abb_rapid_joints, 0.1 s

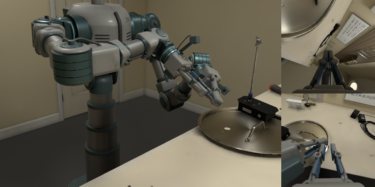R joints 88 21 -86 123 -148 96 78, 510 9 152, 82 10 -57, 23 -96 15, 16. L joints 23 7 -18 124 -152 67 115, 545 31 124, 75 -59 -31, 53 25 81, 0. Torso joints 336. Base. Camera 964 -669 414, -69 65 -33, 68 73 2
T_ROB_R: MoveAbsJ [88.2,21.5,-86.3,123.0,-148.4,95.6,78.3], vmax, fine, tool0;
T_ROB_R: g_MoveTo 16.0;
T_ROB_L: MoveAbsJ [23.0,6.8,-18.0,123.6,-151.9,67.4,115.3], vmax, fine, tool0;
T_ROB_L: g_MoveTo 0.4;
Set_torso [336.0];
Set_base [0.0,0.0,0.0];

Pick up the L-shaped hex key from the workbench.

T_ROB_R: MoveAbsJ [87.6,21.4,-86.8,121.2,-149.3,93.9,77.6], vmax, fine, tool0;
T_ROB_L: g_MoveTo 0.0;
